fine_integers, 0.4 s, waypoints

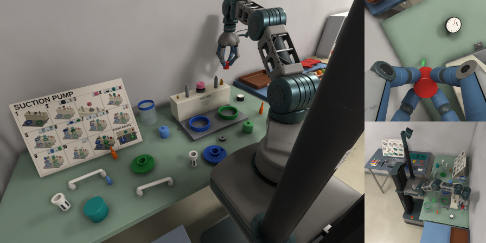R 650 -251 213, 5 -1 -100, -37 93 -3, 27, tips 0 -22 157, 23 0 156, 0 24 157, -23 0 157. Base. Camera -130 376 534, 75 -30 -59, -43 -90 -9
64998,-25105,21309,-5915,30390,-319,2718,0,-2207,15701,2295,0,15644,0,2410,15717,-2339,0,15728,0,0,0

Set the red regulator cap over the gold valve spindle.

60749,-24607,27489,-674,30992,-169,1197,0,-707,15001,295,0,14644,100,10,14517,-39,0,14528,3,0,-4
